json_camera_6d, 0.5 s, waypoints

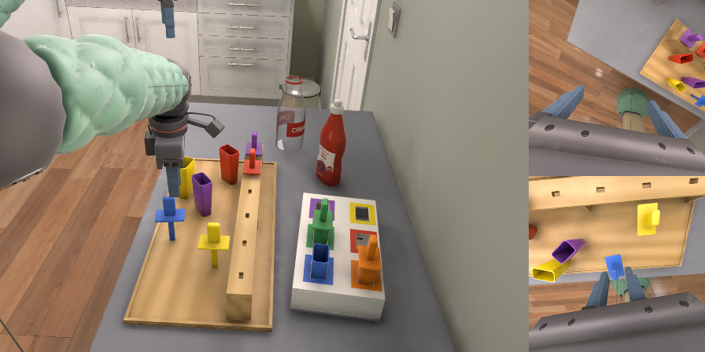R -174 18 917, -3 83 56, 12 56 -82, 29. L -242 -380 1190, -4 83 56, 25 55 -80, 110. Camera 690, 4 -83 -56
{"right": {"position": [-0.174, 0.018, 0.917], "rotation": [0.993, -0.040, 0.114, 0.117, 0.555, -0.824], "gripper": 0.029}, "left": {"position": [-0.242, -0.380, 1.190], "rotation": [0.967, -0.109, 0.231, 0.252, 0.548, -0.797], "gripper": 0.110}}

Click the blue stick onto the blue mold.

{"right": {"position": [-0.190, 0.022, 0.927], "rotation": [0.994, -0.028, 0.104, 0.102, 0.559, -0.823], "gripper": 0.029}, "left": {"position": [-0.242, -0.379, 1.190], "rotation": [0.967, -0.110, 0.230, 0.252, 0.548, -0.798], "gripper": 0.110}}
